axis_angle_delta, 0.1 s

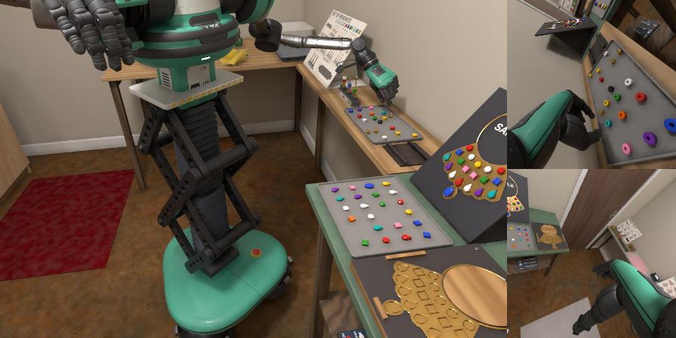R 342 -377 1241, 0 0 -100, 100 0 0, 96, tips 15 -12 123, 21 106 124, 4 106 125, -13 107 122, -28 104 102. L 328 599 854, 25 35 -90, -86 50 -4, 12, tips 15 -28 124, 15 -66 126, 7 -43 74, -10 -41 66, -22 -39 60. Base. Camera 780 -553 1334, -59 59 -55, 73 69 -4

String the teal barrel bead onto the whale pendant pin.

right position: 0.0 0.0 0.0
left position: 0.0 0.0 -1.1; rotation: 0.22 -0.97 -0.03 0.2; gripper: 1.2; thumb: 0.0 0.0 0.0; index: 0.0 0.0 0.0; middle: 0.0 0.0 -0.1; ring: 0.0 0.0 0.0; little: 0.0 0.0 0.0
base: 0.0 0.0 0.0
